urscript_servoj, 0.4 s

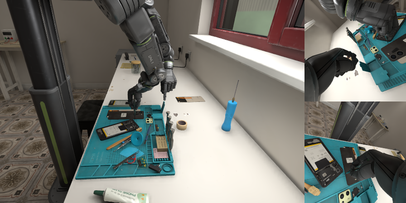R joints 53 36 -114 81 108 -45 -105, 296 -152 821, -1 -5 -100, -70 71 -2, 3, tips 12 31 104, 20 47 106, 5 48 105, -8 34 52, -18 34 47. L joints 61 4 -122 58 123 -17 -55, 434 -70 845, -6 0 -100, -13 99 1, 0, tips 28 -65 79, 24 -89 104, 5 -33 54, -8 -32 49, -18 -31 46. Torso joints 928. Base. Camera 324 -808 1180, 6 89 -45, 100 -6 2
servoj([0.9206, 0.6317, -1.9839, 1.4203, 1.8849, -0.7830, -1.8383]) # right
rq_move(246) # right
set_thumb([0.012, 0.031, 0.104]) # right
set_index([0.020, 0.047, 0.106]) # right
set_middle([0.005, 0.048, 0.105]) # right
set_ring([-0.008, 0.034, 0.052]) # right
set_little([-0.018, 0.034, 0.047]) # right
servoj([1.0630, 0.0746, -2.1333, 1.0070, 2.1521, -0.2997, -0.9572]) # left
rq_move(255) # left
set_thumb([0.028, -0.065, 0.079]) # left
set_index([0.024, -0.089, 0.104]) # left
set_middle([0.005, -0.033, 0.054]) # left
set_ring([-0.008, -0.032, 0.049]) # left
set_little([-0.018, -0.031, 0.046]) # left
set_torso([0.928])
set_base([0.000, 0.000, 0.0000])

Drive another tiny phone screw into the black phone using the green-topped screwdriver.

servoj([0.9573, 0.6400, -2.0170, 1.4564, 1.8966, -0.7700, -1.8204]) # right
rq_move(255) # right
set_thumb([0.013, 0.036, 0.103]) # right
set_index([0.020, 0.045, 0.106]) # right
set_middle([0.005, 0.046, 0.105]) # right
set_ring([-0.008, 0.035, 0.052]) # right
servoj([1.0656, 0.0751, -2.1354, 1.0104, 2.1519, -0.2984, -0.9542]) # left
set_index([0.024, -0.092, 0.102]) # left
set_base([0.000, 0.000, 0.0002])
